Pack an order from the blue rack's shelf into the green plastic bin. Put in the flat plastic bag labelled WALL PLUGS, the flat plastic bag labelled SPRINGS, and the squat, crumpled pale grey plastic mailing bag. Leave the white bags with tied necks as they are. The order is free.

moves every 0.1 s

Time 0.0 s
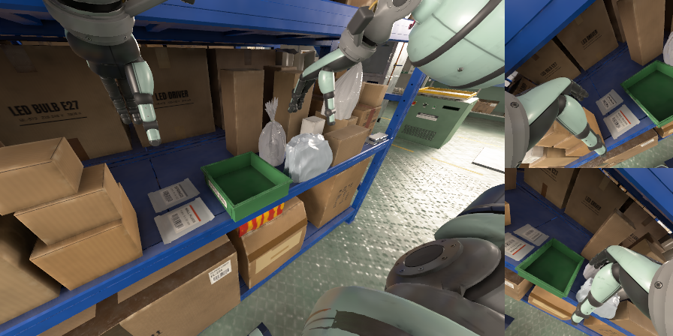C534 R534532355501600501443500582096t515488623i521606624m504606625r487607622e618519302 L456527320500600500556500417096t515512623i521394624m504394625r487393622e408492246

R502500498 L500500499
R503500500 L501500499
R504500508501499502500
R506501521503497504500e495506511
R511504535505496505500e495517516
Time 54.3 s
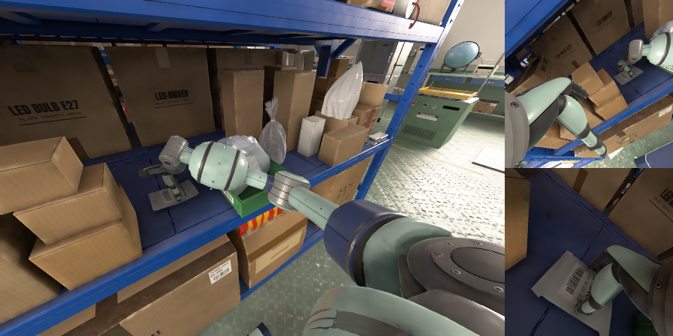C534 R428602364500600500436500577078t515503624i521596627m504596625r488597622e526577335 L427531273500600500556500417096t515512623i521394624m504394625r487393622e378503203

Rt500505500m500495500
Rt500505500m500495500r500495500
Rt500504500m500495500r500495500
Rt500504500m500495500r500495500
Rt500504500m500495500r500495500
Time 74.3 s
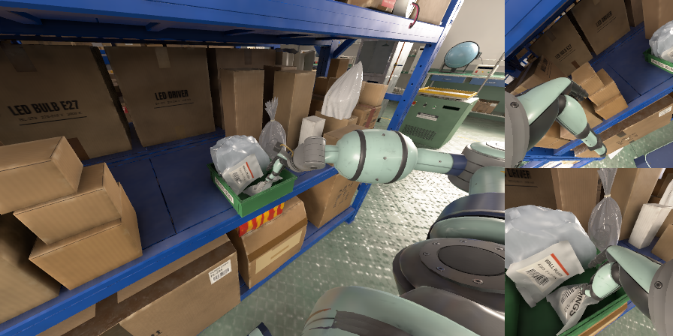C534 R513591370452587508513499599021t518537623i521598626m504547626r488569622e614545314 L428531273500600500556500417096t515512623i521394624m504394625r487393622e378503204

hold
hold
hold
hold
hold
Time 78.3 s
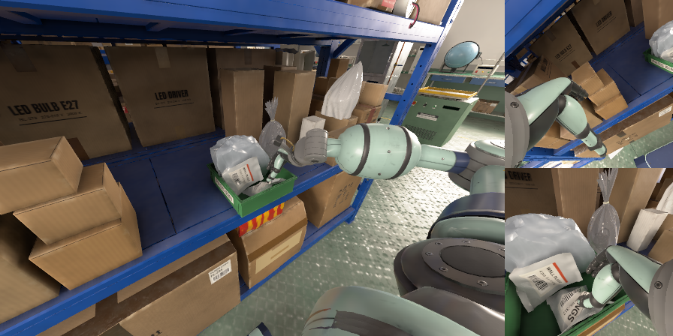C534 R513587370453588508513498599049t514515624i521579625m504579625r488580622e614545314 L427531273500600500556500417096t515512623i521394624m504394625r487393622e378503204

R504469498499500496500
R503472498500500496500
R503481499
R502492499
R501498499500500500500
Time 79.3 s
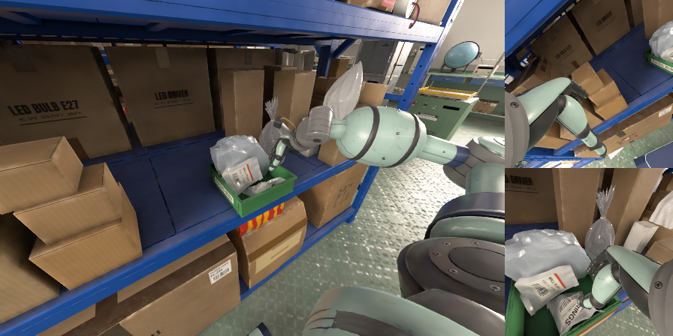C534 R514576370458590507514498599049t514515624i521579625m504579625r488580622e613544315 L428531273500600500556500417096t515512623i521394624m504394625r487393622e378503204

hold
hold
hold
hold
hold
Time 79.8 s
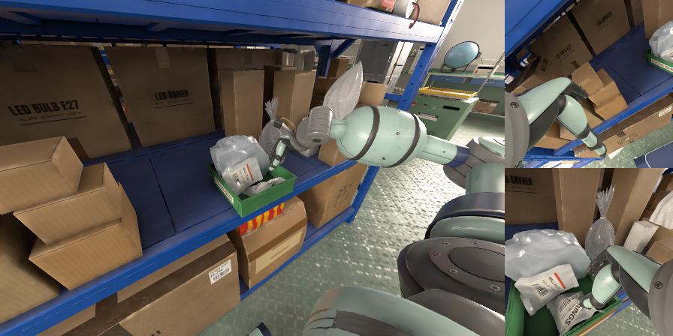C534 R514576370458590507514498599049t514515624i521579625m504579625r488580622e613544315 L428531273500600500556500417096t515512623i521394624m504394625r487393622e378503204

hold
hold
hold
hold
hold
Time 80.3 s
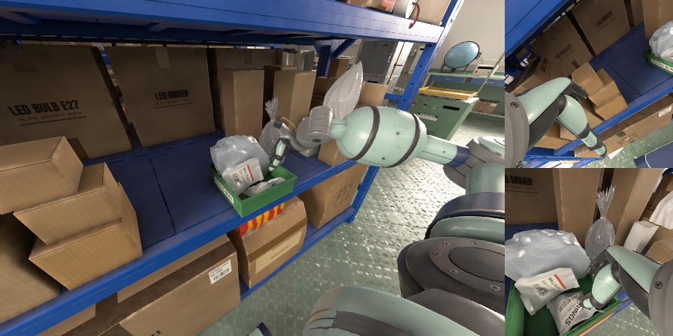C534 R514576370458590507514498599049t514515624i521579625m504579625r488580622e613544315 L428531273500600500556500417096t515512623i521394624m504394625r487393622e378503204

hold
hold
hold
hold
hold
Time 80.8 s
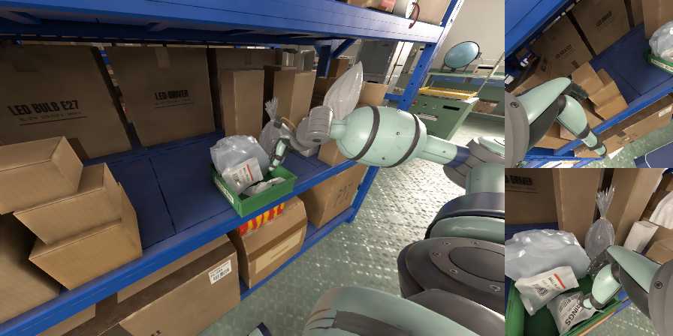C534 R514576370458590507514498599049t514515624i521579625m504579625r488580622e613544315 L428531273500600500556500417096t515512623i521394624m504394625r487393622e378503204

hold
hold
hold
hold
hold
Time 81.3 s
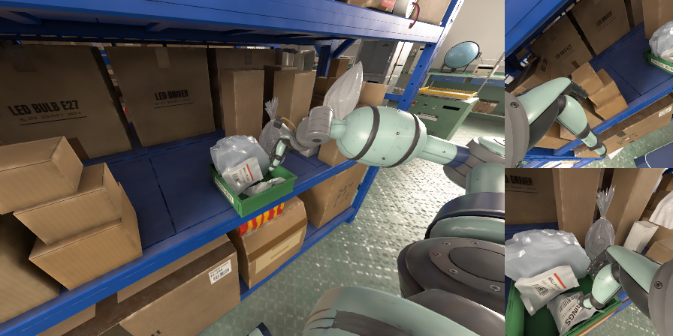C534 R514576370458590507514498599049t514515624i521579625m504579625r488580622e613544315 L428531273500600500556500417096t515512623i521394624m504394625r487393622e378503204

hold
hold
hold
hold
hold
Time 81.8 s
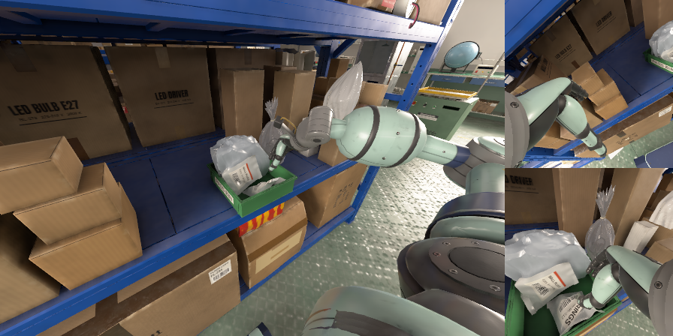C534 R514576370458590507514498599049t514515624i521579625m504579625r488580622e613544315 L428531273500600500556500417096t515512623i521394624m504394625r487393622e378503204

hold
hold
hold
hold
hold
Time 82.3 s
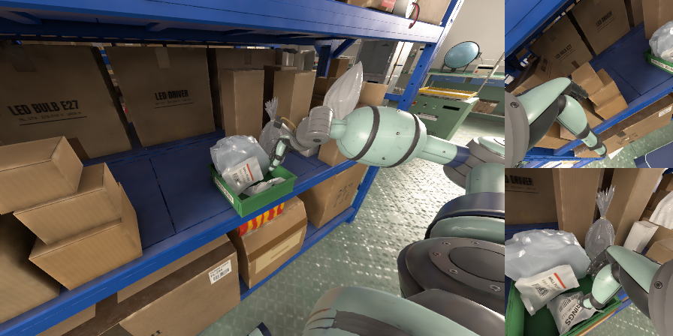C534 R514576370458590507514498599049t514515624i521579625m504579625r488580622e613544315 L428531273500600500556500417096t515512623i521394624m504394625r487393622e378503204

hold
R511495497499497498500t501497500i500502500m500503500r500502500
R522491494498493496500t501494500i500506500m500506500r500506500
R533487491498490494500t500491500i500509500m500509500r500509500
R539485489498488493500t500490500i500510500m500510500r500510499
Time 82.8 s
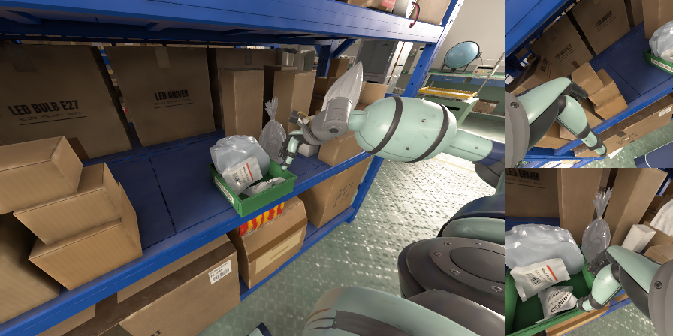C534 R523573368463593502505500600061t515509624i521585625m504585625r488586622e618539308 L428531273500600500556500417096t515512623i521394624m504394625r487393622e378503204

R543483488498487492500t500489500i500511500m500511500r500510499
R545483488497486492500t500489500i500511500m500511500r500511500e513489475
R541485489497487493500t500489500i500509500m500511500r500509500e509495481
R534488490498489493500t500490499i500509499m500510500r500508500e504497490
R526491492498492494500i500506499m500507500r500507500e502500497
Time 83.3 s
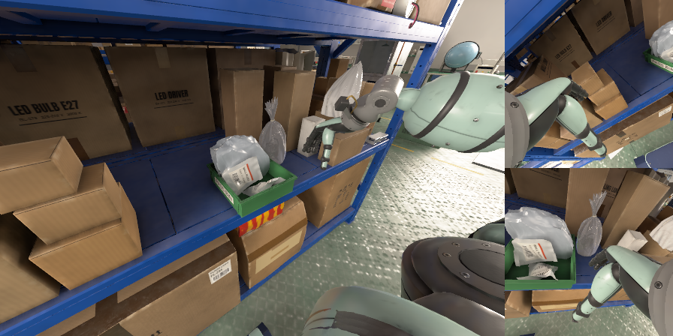C534 R545566362478597491482505598096t515491624i521603625m504603626r488602622e627531289 L427531273500600500556500417096t515512623i521394624m504394625r487393622e378503204

R517494495499495497500t500497499
R509497497499497498500
hold
hold
hold
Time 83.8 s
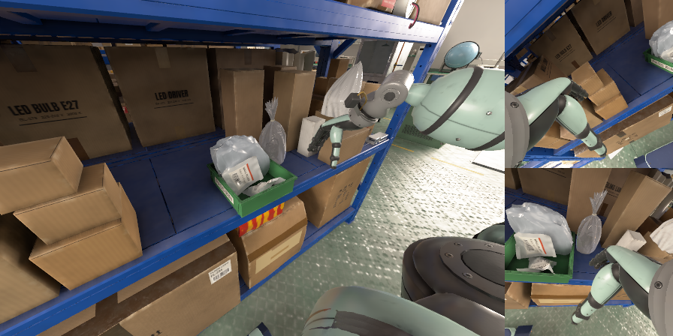C534 R549565361482598488477508597096t515488623i521604625m504606626r488607622e628531287 L427531273500600500556500417096t515512623i521394624m504394625r487393622e378503204

hold
hold
hold
hold
hold
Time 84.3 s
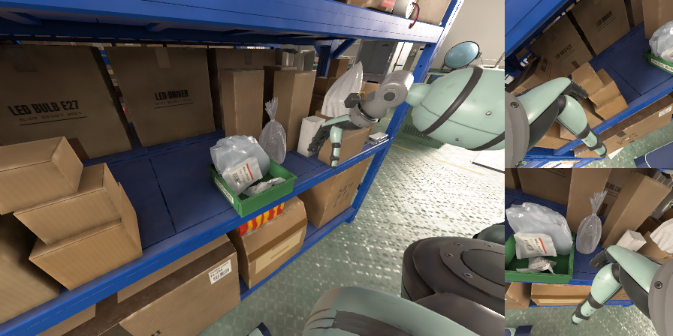C534 R549565361482598488477508597096t515488623i521604625m504606626r488607622e628531287 L427531273500600500556500417096t515512623i521394624m504394625r487393622e378503204

hold
hold
hold
hold
hold
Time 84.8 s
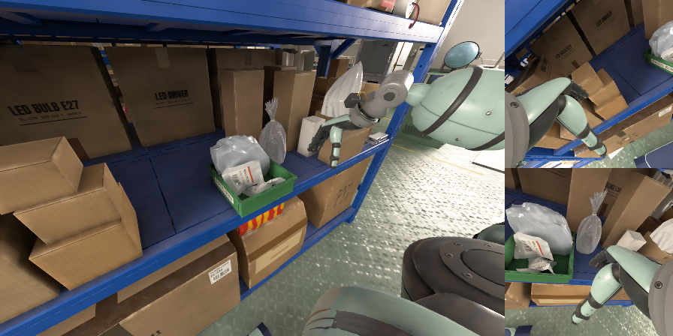C534 R549565361482598488477508597096t515488623i521604625m504606626r488607622e628531287 L427531273500600500556500417096t515512623i521394624m504394625r487393622e378503204

hold
hold
hold
hold
hold
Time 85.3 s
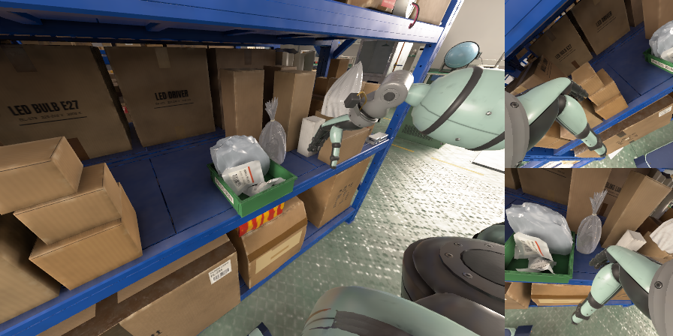C534 R549565361482598488477508597096t515488623i521604625m504606626r488607622e628531287 L427531273500600500556500417096t515512623i521394624m504394625r487393622e378503204

hold
hold
hold
hold
hold
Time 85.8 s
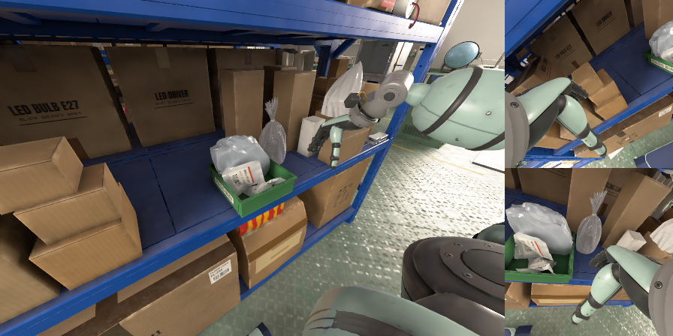C534 R549565361482598488477508597096t515488623i521604625m504606626r488607622e628531287 L427531273500600500556500417096t515512623i521394624m504394625r487393622e378503204

done
